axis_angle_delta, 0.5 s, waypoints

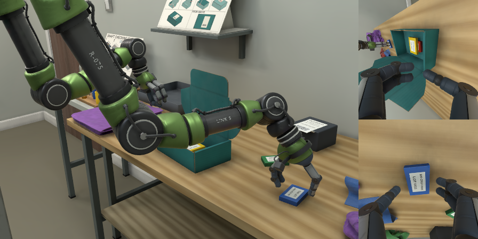R 615 -399 39, 20 7 -98, -24 97 2, 73, tips 0 -46 146, 12 44 147, -12 44 147. L 549 158 146, 14 -72 -68, 16 69 -70, 16, tips 0 17 129, 12 -16 130, -12 -16 130. Base. Camera -138 -955 575, 53 77 -35, 82 -58 -4

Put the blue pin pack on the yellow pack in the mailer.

right position: 0.0 0.0 -1.9; rotation: -0.80 -0.55 -0.25 1.0; gripper: 7.4; thumb: 0.0 0.0 0.0; index: 0.0 0.0 0.0; middle: 0.0 0.0 0.0
left rotation: -1.00 0.07 -0.02 0.1; gripper: 1.6; thumb: 0.0 0.0 0.0; index: 0.0 0.0 0.0; middle: 0.0 0.0 0.0
base: 0.0 0.0 0.0
